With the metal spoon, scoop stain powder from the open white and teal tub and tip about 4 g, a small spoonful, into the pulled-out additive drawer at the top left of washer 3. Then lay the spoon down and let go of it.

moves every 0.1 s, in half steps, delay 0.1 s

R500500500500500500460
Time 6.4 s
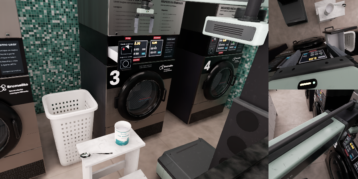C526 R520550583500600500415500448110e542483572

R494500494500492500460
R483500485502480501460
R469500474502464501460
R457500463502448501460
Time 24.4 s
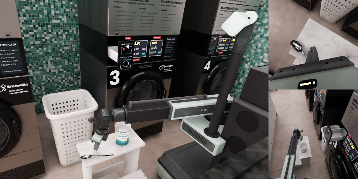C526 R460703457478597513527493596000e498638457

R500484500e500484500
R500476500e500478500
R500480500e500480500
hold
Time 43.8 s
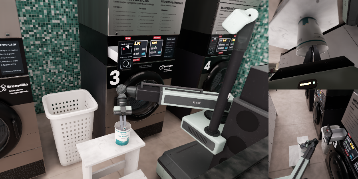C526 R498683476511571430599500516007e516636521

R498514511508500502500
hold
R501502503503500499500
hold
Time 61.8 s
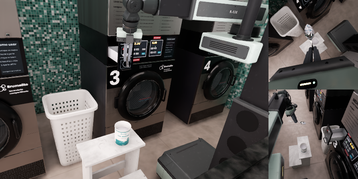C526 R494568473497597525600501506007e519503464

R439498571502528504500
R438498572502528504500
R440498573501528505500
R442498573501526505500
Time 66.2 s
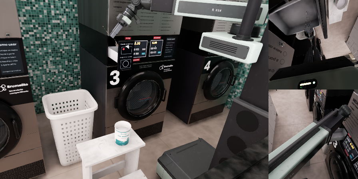C526 R468554557439577479541508409007e532503561

R515458509487500522500
R515458509487500522500
R514460508489500519500
R510466506491500515500
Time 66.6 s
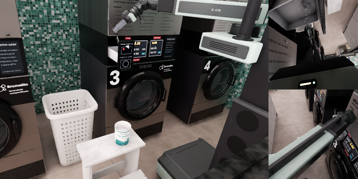C526 R471545559428564473540506408007e542503566

R507480504495500509500
hold
hold
R498502499
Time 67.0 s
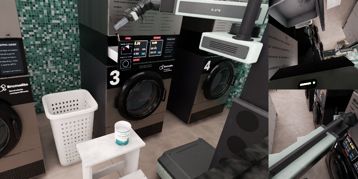C526 R472543559425560471539505408007e544503567

R493516496505500491500
R487534490510498483500
R484546488514498476500
R483550490516498473500
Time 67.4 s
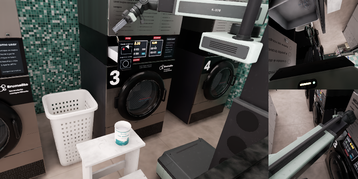C526 R470549558433570475541507409007e537503564

R484550488516498473500
R482546487518496471500
R484542488519496472500
R487538487519496472500
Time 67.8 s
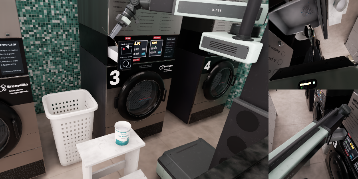C526 R466560555450585484545510411007e523503557

R488534488516496473500
R490528489516496473500
R492526490519496472500
R495520490518494474500
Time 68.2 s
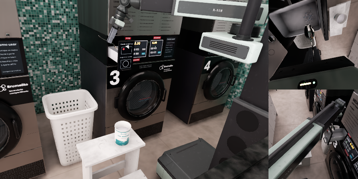C526 R463566552469595495550512414007e508503549

R495516492518492474500
R499510495518492474500
R501506494520492475500
R505502496519492476500
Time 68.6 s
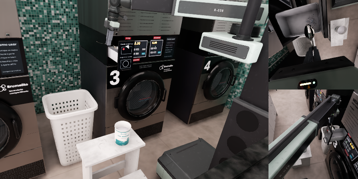C526 R463569551488599508558513420007e496503541

R505500499518492478500
R504498500515494483500
R501496498508496491500
hold
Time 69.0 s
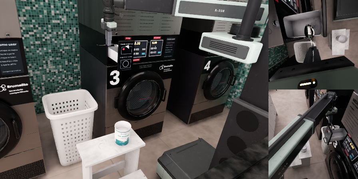C526 R464569551500598518563514424007e489503535

hold
hold
hold
hold
R483500482501494498500
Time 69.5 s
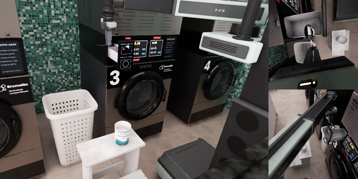C526 R464569551500598518563514424007e489503535

R461500460502488497500
R445500441502482497500
R437500427500476496500
R439498419499476495500
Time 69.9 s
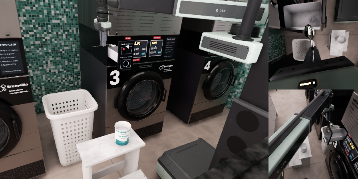C526 R453569538501598519574512433007e477503524

R451498415500480493500
R480498406501486494500
R508500402501492494500
R525500401500494496500
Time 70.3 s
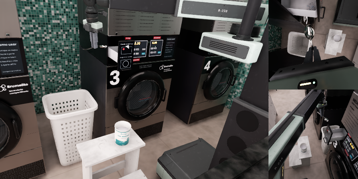C526 R448568518504598520581509442007e470503506

R528500400499494495500
R527498402500496493500
R525498401500496493500
R522498401500494493500
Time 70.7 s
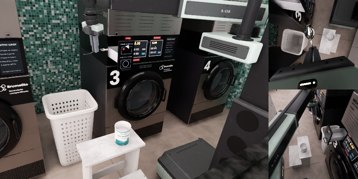C526 R454568496507598521584506445007e474503486

R520496400500494493500
R520496400501494494500
R520498405501494494500
R517500417500494493500
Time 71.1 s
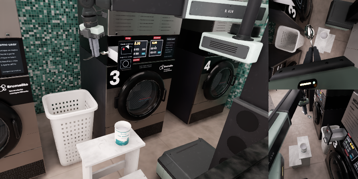C526 R458568474511597523586502450007e475503465

R512500437499496495500
R506498466
hold
R500500500500500500500
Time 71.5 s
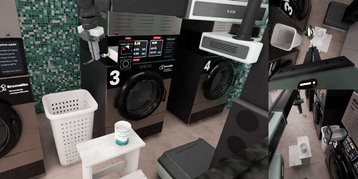C526 R460567465513597522587500451007e475503458

hold
hold
R500504500
R500510500e498510499
R500516500e500516500
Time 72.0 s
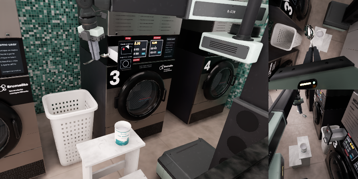C526 R460568465513597522587500451007e475504458

R500522500e500522500
R499528502e500530500
R500534500e500536500
R502540501e502538501
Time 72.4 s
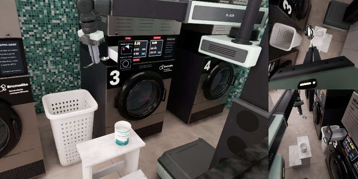C526 R460574465513597523587500451007e475510458

R500546500e501542503
R500552500e501544505
R500554500e501542505
R500554500e501544503
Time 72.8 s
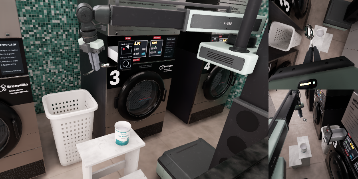C526 R460583465512597522587500451007e476520458

R500554500e499542502
R500554500e501542503
R500552500e500542500
R500554500e499542502
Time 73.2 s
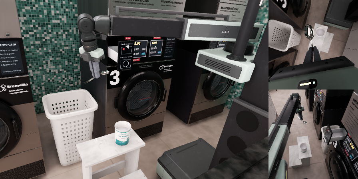C526 R460593465512597521587500451007e476530458

R500554500e501542503
R502554501e501542503
R502554501e500544500
R500554500e500542500
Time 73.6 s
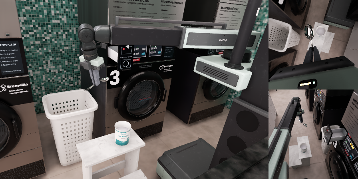C526 R460603465512597521587500451007e476540458

R500556500e499542502
R500552500e498542499
R500554500e498544499
R500554500e500542500
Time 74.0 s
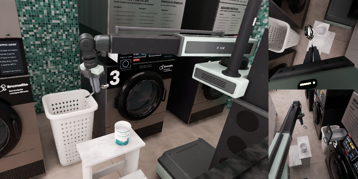C526 R460613465512597521587500451007e476550458

R500554500e499542502
R500556500e499542502
R500552500e498542499
R500552500e498542499
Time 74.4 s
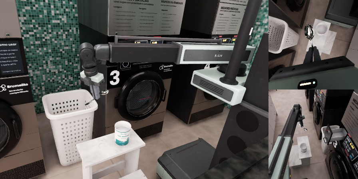C526 R460623465512597521587500451007e476560458

R500554500e500544500
R500552500e499542502
R500554500e501542503
R500554500e499542502
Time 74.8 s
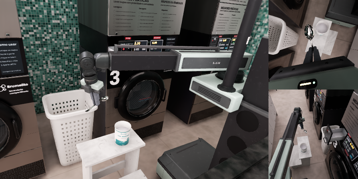C526 R460633465512597521587500451007e476570458

R500552500e500542500
R500554500e500542500
R500554500e500542500
R500554500e499542502
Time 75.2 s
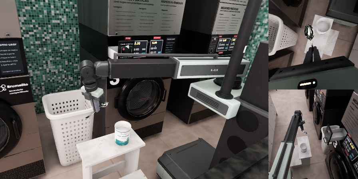C526 R460643465512597521587500451007e476580458

R500554500e499542502
R500554500e500542500
R500554500e500542500
R500552500e500542500
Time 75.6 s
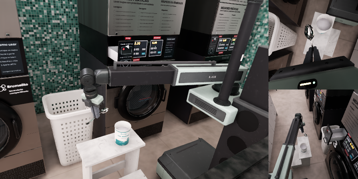C526 R460653465512597521587500451007e476590458

R500550500e498542499
R500546500e498542499
R500540500e496542495
R500530500e498532496
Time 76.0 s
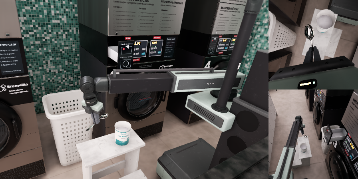C526 R460663465512597522587500451007e475599458

R500520500e498520499
R500512500e500512500
hold
hold
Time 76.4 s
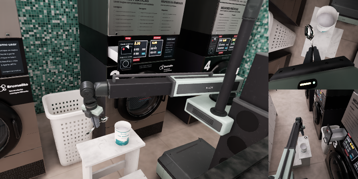C526 R460668465513597523587500451007e475603458

hold
R500504500
R500514500e500514500
R500526500e500526500
R500538500e500536500
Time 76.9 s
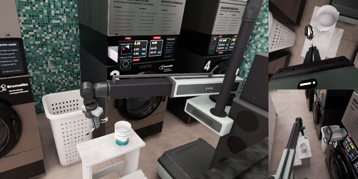C526 R460670465513597523587500451007e475606458

R500548500e502542504
R500556500e503544507
R502556501e503544507
R502554501e501544503
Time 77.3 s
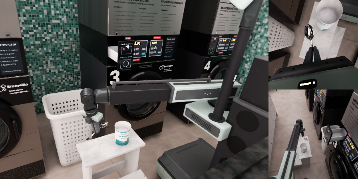C526 R460679465512597521587500451007e476616458

R500554500e500542500
R500552500e498544499
R500552500e500542500
R500554500e500542500
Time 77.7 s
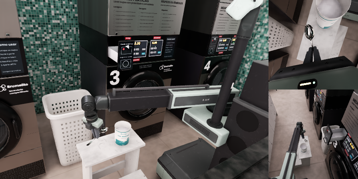C526 R460689465512597521587500451007e476626458

R500552500e500542500
R500554500e499542502
R500552500e500542500
R500548500e498542499
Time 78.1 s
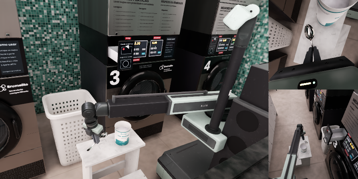C526 R460699465512597521587500451007e476636458

R500540500e494542494
R500524500e496528495
R500508500e498510499
hold
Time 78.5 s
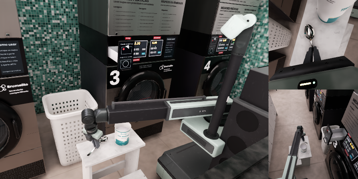C526 R460706465513597523587500451007e475642458

hold
R500498500500500500524
hold
hold
R500500500
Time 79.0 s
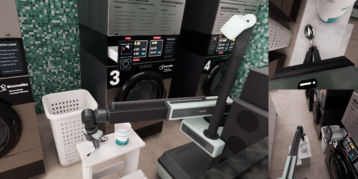C526 R460706465513597523587500451031e475641458

hold
hold
hold
R500494500
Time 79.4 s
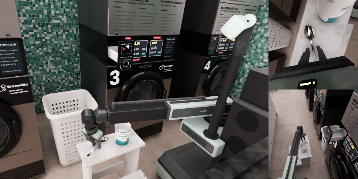C526 R460706465513597523587500451031e475642458

R500482500e498484499
R500468500e500470500
R500456500e497460498
R500446500e496456495
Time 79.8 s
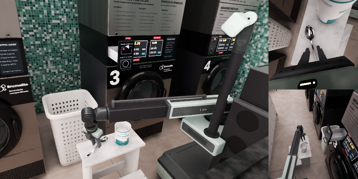C526 R460701465513597523587500451031e475635458

R500444500e495456492
R500444500e498456496
R500446500e498458499
R500446500e498458499
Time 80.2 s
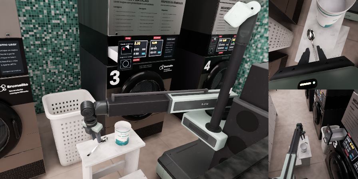C526 R460691465513596524587500451031e475625457

R500446500e498458499
R500446500e498458499
R500448500e500456500
R500456500e502458504
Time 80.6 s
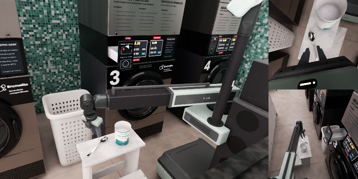C526 R460681465513596524587500451031e475615457

R500472500e501470505
hold
hold
hold
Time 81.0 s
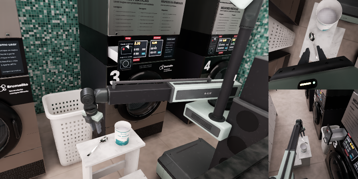C526 R460676465513597523587500451031e475612458

hold
hold
hold
hold
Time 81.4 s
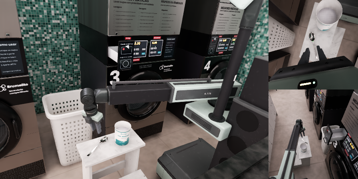C526 R460676465513597523587500451031e475612458

hold
hold
hold
hold
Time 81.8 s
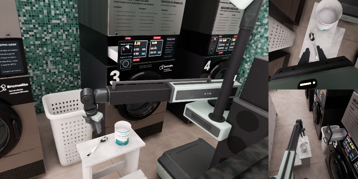C526 R460676465513597523587500451031e475612458

done
